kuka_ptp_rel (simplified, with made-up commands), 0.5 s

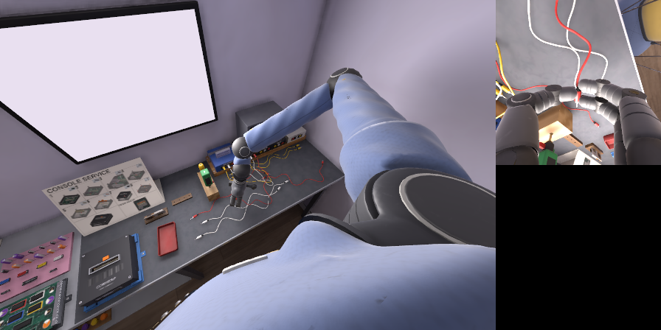R joints 80 47 -118 124 -54 -24 16, 515 -186 100, 3 14 -99, -80 60 6, 2, tips 0 -14 159, 15 9 161, -15 12 162. Torso joints 938. Base. Head -29 52. Camera 123 -44 927, 54 -29 -79, -48 -88 0

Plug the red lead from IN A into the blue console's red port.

PTP_REL {A1 -0.44, A2 3.23, A3 5.13, A4 -11.62, A5 1.12, A6 7.80, A7 22.58}
GRIP(0.0)
